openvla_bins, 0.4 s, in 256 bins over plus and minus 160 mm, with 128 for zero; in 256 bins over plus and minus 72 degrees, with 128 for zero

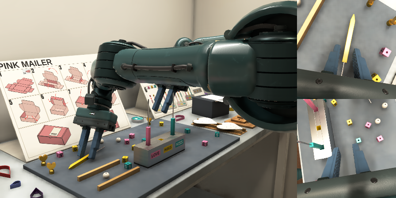R 36 27 997, -36 90 -24, -77 -14 62, 25. L -168 148 886, -21 95 -25, -91 -10 40, 25. Base. Camera 370, 1 -98 -22

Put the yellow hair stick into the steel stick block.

128 128 128 128 128 128 57 128 129 128 128 128 127 15 128 128 128
